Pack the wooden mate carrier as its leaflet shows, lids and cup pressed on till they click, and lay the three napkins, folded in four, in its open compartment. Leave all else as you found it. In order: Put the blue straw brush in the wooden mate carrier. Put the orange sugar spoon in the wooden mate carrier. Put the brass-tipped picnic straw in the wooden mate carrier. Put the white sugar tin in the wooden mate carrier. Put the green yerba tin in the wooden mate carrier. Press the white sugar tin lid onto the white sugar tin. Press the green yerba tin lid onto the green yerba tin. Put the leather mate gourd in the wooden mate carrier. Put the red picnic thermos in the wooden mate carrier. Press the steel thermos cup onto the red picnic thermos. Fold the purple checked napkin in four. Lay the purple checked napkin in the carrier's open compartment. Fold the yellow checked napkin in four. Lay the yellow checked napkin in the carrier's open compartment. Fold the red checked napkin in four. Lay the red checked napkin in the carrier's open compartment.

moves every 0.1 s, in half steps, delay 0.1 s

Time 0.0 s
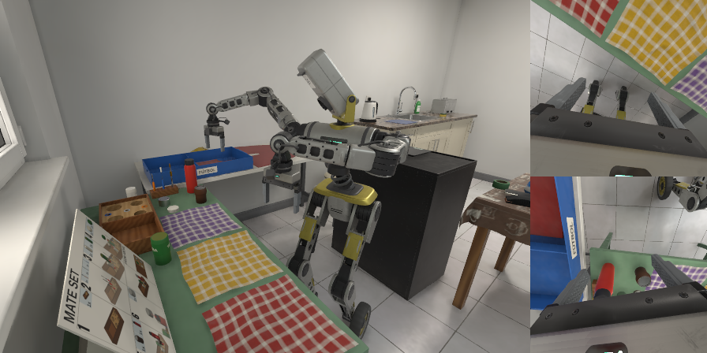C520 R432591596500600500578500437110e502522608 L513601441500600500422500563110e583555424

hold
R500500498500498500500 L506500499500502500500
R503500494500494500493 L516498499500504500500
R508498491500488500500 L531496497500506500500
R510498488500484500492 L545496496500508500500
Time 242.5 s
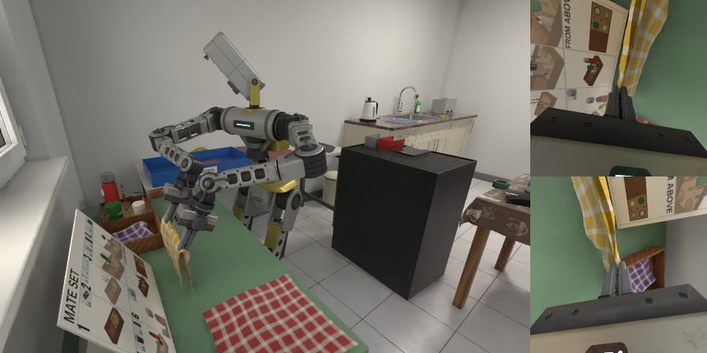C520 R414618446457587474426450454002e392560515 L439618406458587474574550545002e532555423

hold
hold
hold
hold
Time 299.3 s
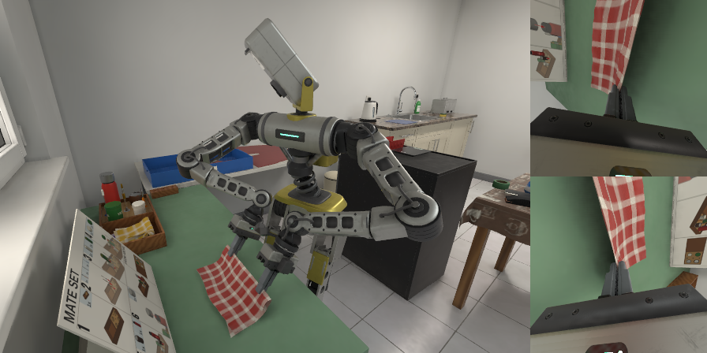C520 R472641428451582470430442457002e435571466 L497641388450581470570558542002e584573373

R513518508500500502500e515504484 L515518509
R515518509e516510489 L515520509
R515518509e513514494 L515518509500500502500
R513518508 L513516506
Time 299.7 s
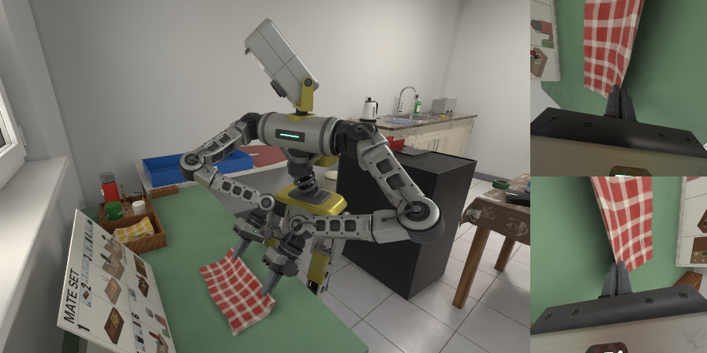C520 R475644430450581470431442457002e437572464 L499644390450581470570558542002e586574373

R511516508 L511516506
R505508505498500502500 L506508503
R502502502
R502500500500500500500
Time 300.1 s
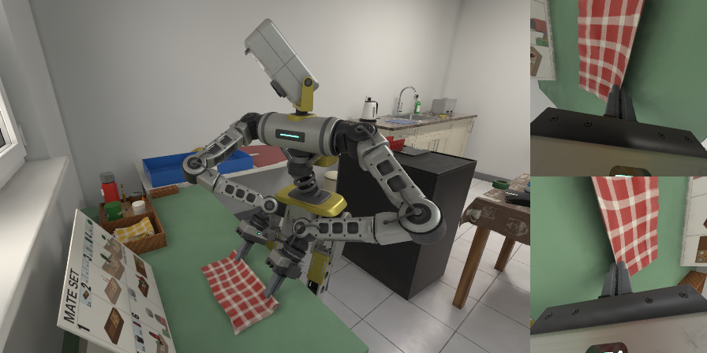C520 R476647431450581469431441458002e439575464 L501647391450581470569559542002e587576374

L500500500
R500500500500500500510 L500500500500500500509
R504496503500500500509 L504496503
R507492505500500500512 L507492505500500500514
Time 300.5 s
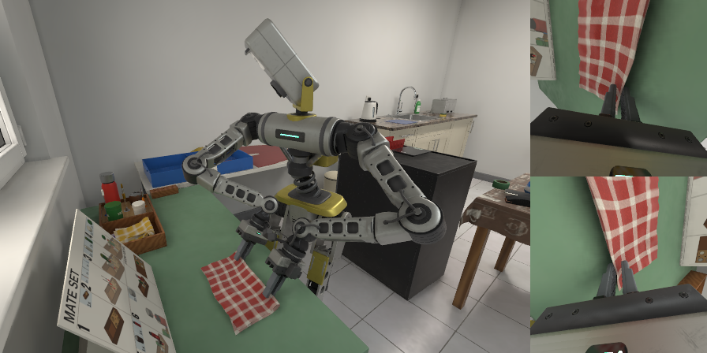C520 R477647431450581469431441458012e439575464 L501646391450581470569559542011e587576374

R511490506500500498500 L511490506
R511488508502500498517 L511488506500500498516
R513484508503500496500e501488492 L513486508503500496500
R513482506503500494503e500482490 L513482508503500494504
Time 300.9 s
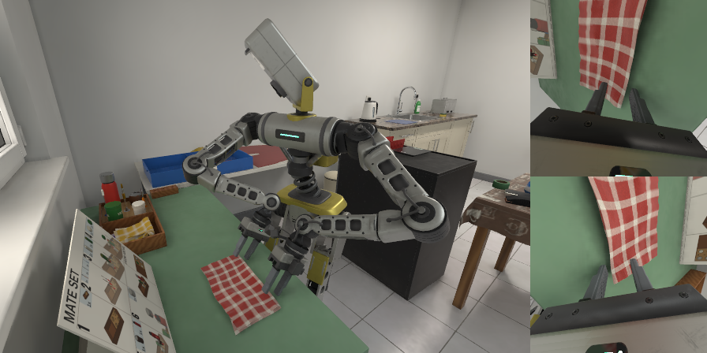C520 R479644433451582470430442457041e439575463 L504644392450582470570558542040e589575374

R509476506506500491500e490478498 L509476506506500489500
R506468503508500487505 L504468503509500485504
R502462502511500484500 L502462502509500485500
R502460500511500484500 L502460502511500486500
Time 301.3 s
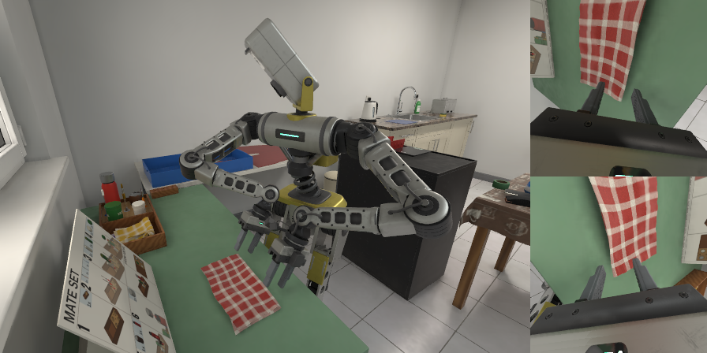C520 R481637434459588475425452454049e436569464 L506637394459587475575549545048e588569372

R502468500508500487500 L502468500508500487500
R500478500505500493500 L500478500506500491500
R500490500503500496500 L500490500503500494500
L500496500500500498503
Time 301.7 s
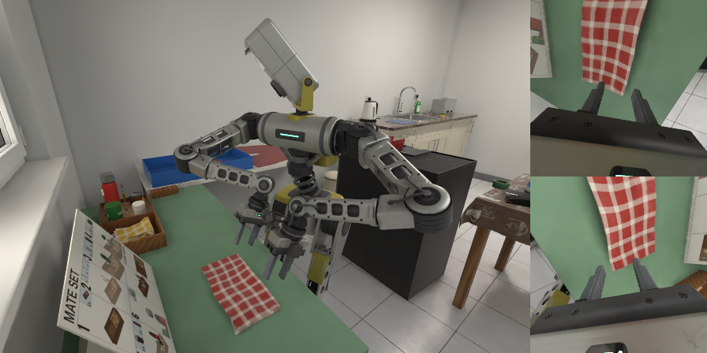C520 R481632434465591479422459452049e433565466 L506632394465591479578541547048e586566370

R500500500
hold
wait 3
R498500498498504498500 L505500497
R499500494499510496503 L509496493502500498503
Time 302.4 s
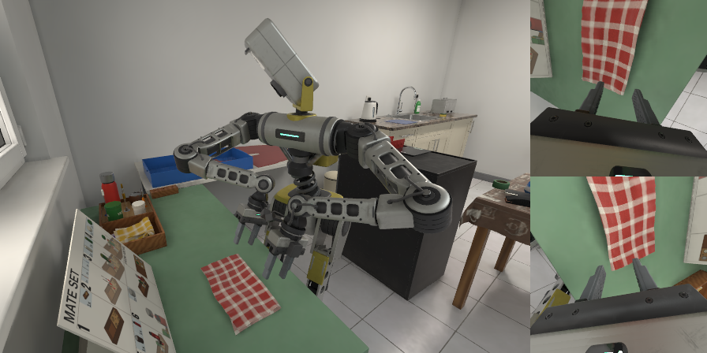C520 R481632434465591479422459452049e433565466 L506632394465591479578541547051e586566370

R498500487499516494500 L514494490503500496500
R499500482497520491500 L517490485503500496504
R496498477496526489500 L523488482503500494500
R496498475496530487504 L526488478503500492504
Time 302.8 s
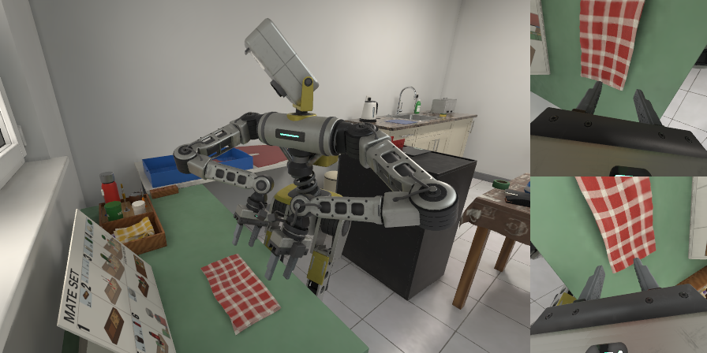C520 R481632431467593481416462462052e432566466 L509631392467592480579539548057e589564370

R497498473496532487500 L528486478503500492500
R497498473496532487500 L528486476505500493503e528474503
R497498471496532487500 L530486477505500493500e526474504
R497498471496532487503 L530486477503500492504
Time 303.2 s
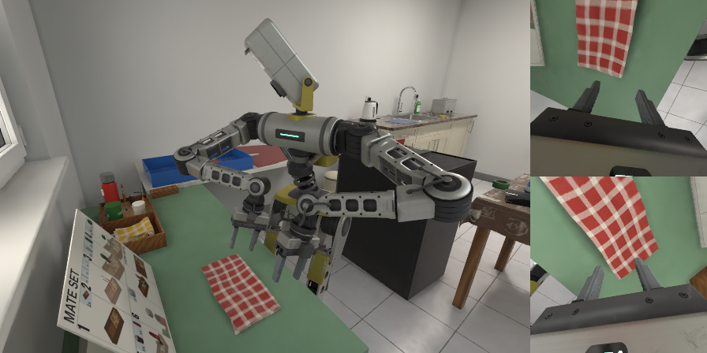C520 R480631425473595486405471487056e432569468 L515627386472595484581532549064e597557371

R499498471494532487500 L530486479503500492500
R498500473494532487500 L528486478505500493503
R497502473496532487500 L528488478505498493500
R496504475498532487503 L528490480503500494504
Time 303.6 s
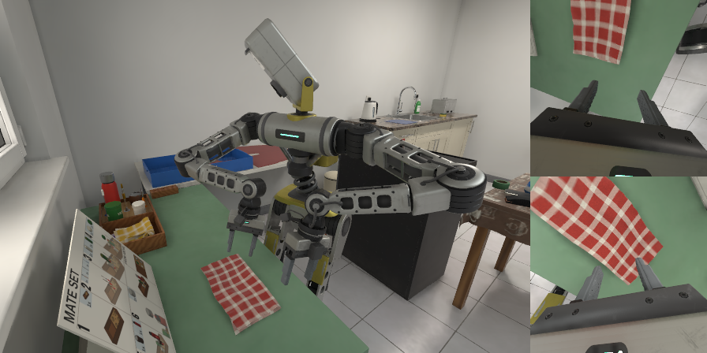C520 R479631420479597488402480508059e433570468 L521624382477596486583527550071e601555372

R498506477500532490500 L525490484503500496500
R497508479500534490500 L523492486503500496503
R497512479500534490500 L522492488503500494500
R497512479501534492500 L520492487501500496503
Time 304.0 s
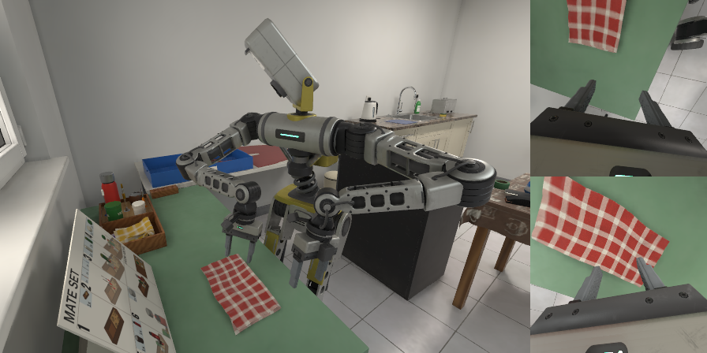C520 R479632415485599492406488533062e434573468 L526622378480597489583523551078e607552375

R499514480501534492500 L522492488501500496500
R499514482501534492504 L522494488503500496503
R497514481502534490500 L522494488503500496500
R497512479500534490500 L522494488503500496503
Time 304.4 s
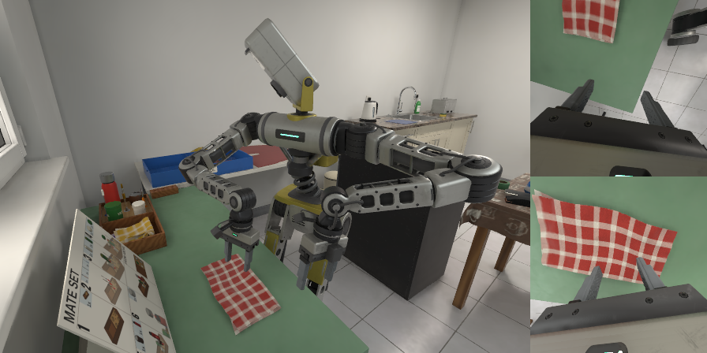C520 R478636410490599497419494558066e438577467 L532620375483598490584519551084e612551377

R497514479499534492500 L522492488503500496500
R497514481501534492500 L520494489503500496503
R498514486501532492500 L518494491501500496500
R500514488501528492503 L515494493501500496500
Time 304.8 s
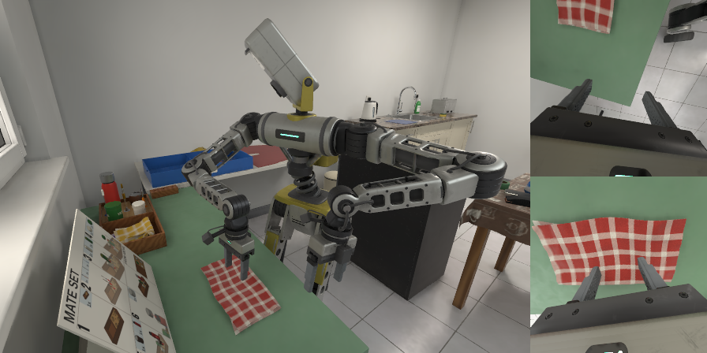C520 R477638406496600499434498575066e439579466 L536619373486599492584516551090e614550379

R500520490501520494500 L514496492
R498528489500510498500 L514496492502500498500
R499530494 L509496495
R500526498 L505498497
